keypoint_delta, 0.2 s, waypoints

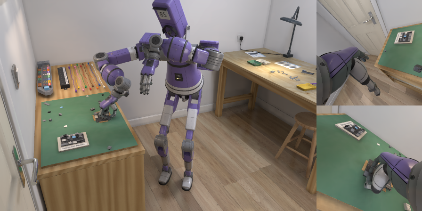R -287 753 1310, 2 100 -5, -94 0 -35, 4, tips 18 33 106, 19 59 107, 7 45 63, -11 42 56. L -58 516 1211, 0 100 0, 32 0 95, 96, tips 15 12 123, 21 -106 124, 4 -106 125, -13 -107 122. Base. Camera 766, 0 46 89, 100 0 0

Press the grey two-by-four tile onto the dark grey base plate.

R500501499497500500505500503t500501499i500499499m500500501r500500501 L500500500
